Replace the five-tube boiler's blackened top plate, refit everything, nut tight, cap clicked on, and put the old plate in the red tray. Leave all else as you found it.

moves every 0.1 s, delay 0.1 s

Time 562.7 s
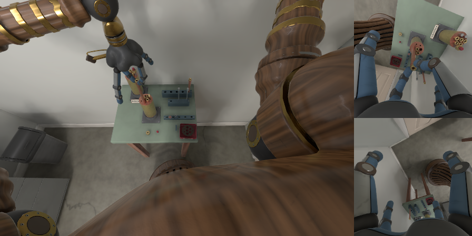C565 R666601321500600500407500462195t500390679i609500679m500609679r391500679e576528371 L455616348504600499411504545010t500515678i616500677m500485678r378500675e360552300

L497518494502500498500
L496526494503500498500
L497534495
L499540497
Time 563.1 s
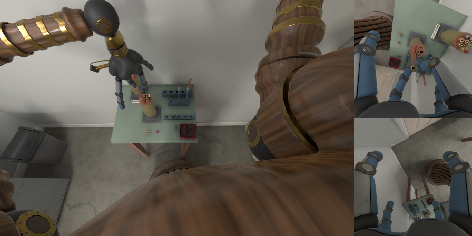C565 R666601321500600500407500462195t500390679i609500679m500609679r391500679e576528371 L454627347506600502411504545010t500515678i616500677m500485678r378500675e357559297

L500545498
L500544499e501530500
L499536499e502526500
L499527498e500517499
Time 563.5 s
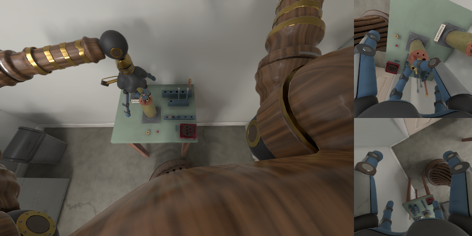C565 R666601321500600500407500462195t500390679i609500679m500609679r391500679e576528371 L454646346506600501411505545010t500515678i616500677m500485678r378500675e357570297

L499518498
L499511498
L500507499
L500505499
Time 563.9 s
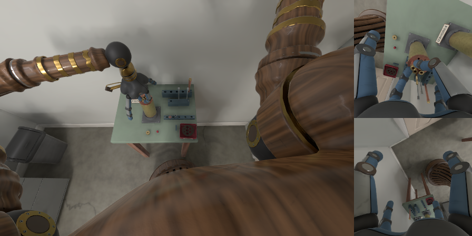C565 R666601321500600500407500462195t500390679i609500679m500609679r391500679e576528371 L454652347506600502411504545010t500515678i616500677m500485678r378500675e358573297

hold
L499500498
hold
hold
L500500499
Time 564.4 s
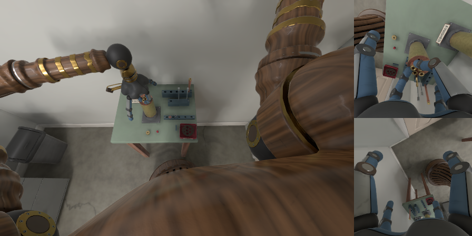C565 R666601321500600500407500462195t500390679i609500679m500609679r391500679e576528371 L454653346506600502411504545010t500515678i616500677m500485678r378500675e358573297

L500501499
L500502499
L500502499
hold
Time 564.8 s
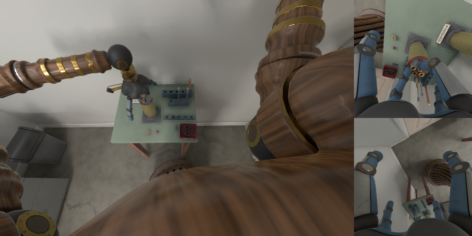C565 R666601321500600500407500462195t500390679i609500679m500609679r391500679e576528371 L454654347506600502411504545010t500515678i616500677m500485678r378500675e358574297

hold
Lt500487493m501519489
Lt500496498m500507497
Lt500501500m500499500
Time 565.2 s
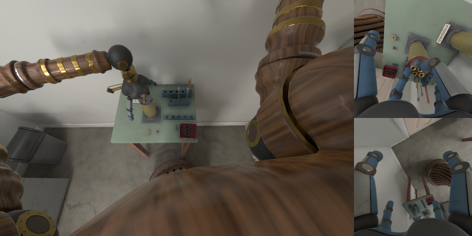C565 R666601321500600500407500462195t500390679i609500679m500609679r391500679e576528371 L454654347506600502411504545011t500515678i616500677m501485679r378500675e358574297

Lt500501500
Lt500502499m500499499
Lt500502499m500498499
Lt500503499m500497499
hold
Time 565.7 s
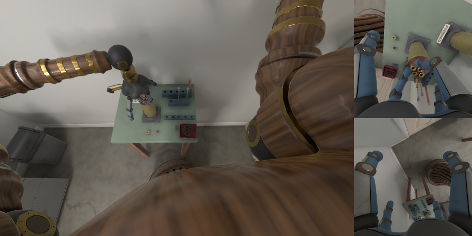C565 R666601321500600500407500462195t500390679i609500679m500609679r391500679e576528371 L454654347506600502411504545016t500518678i616500677m500482678r378500675e358574297

Lt500502501i514500493m500497501r489500493
Li517500491r483500488
Lt500501501i517500490r482500487
Li514500490r486500489
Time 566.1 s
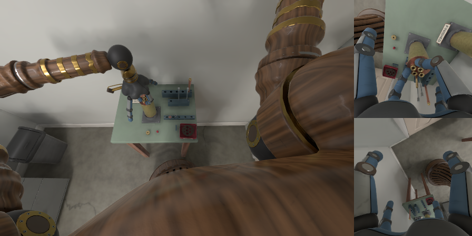C565 R666601321500600500407500462195t500390679i609500679m500609679r391500679e576528371 L454654347506600502411504545022t500521679i629500671m500479679r367500668e358574297

Li512500491r491500493
L499499499t500502500i511500491m500498500r494500495
L499495499
L499488498t500502500
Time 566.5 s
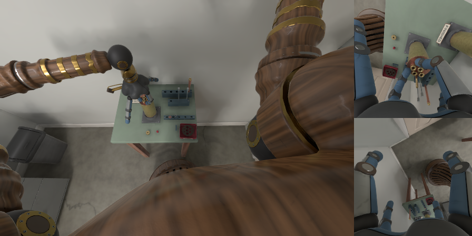C565 R666601321500600500407500462195t500390679i609500679m500609679r391500679e576528371 L454653347506600502411504545025t500522679i643500660m500478679r355500658e358574297

L499478498500501500500i504500497r499500499
L501469499500504500500
L509465505500508500500i503500497
L518468511500512501500i501500499
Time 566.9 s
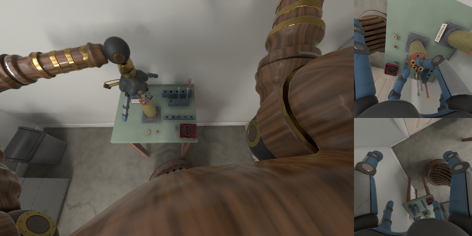C565 R666601321500600500407500462195t500390679i609500679m500609679r391500679e576528371 L455643347506600502413504549026t500523679i646500658m500477679r355500658e359567299

L529481519500513501500
L538495525500512501500
L541502528501511501500
L541503527501511501500
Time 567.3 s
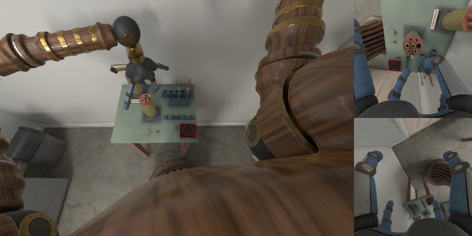C565 R666601322500600500407500462195t500390679i609500679m500609679r391500679e576528371 L468637357504600500423503564026t500523679i646500657m500477679r354500657e374563312

L540503526501511501500
L540503526502511501500
L540503527502511500500
L540503527501512500500e547506520
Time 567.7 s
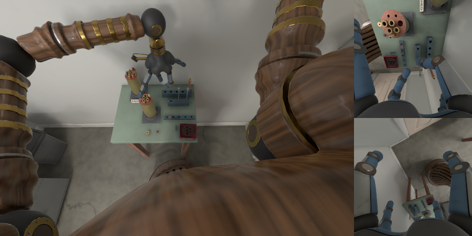C565 R666601321500600500407500462195t500390679i609500679m500609679r391500679e576528371 L489638371502600500437502578026t500523679i646500657m500477679r354500657e394563323

L540503527501512501500e549505518
L541503527502511501500e552505516
L541502528502511501500e553504513
L540504527501511500500e555502511
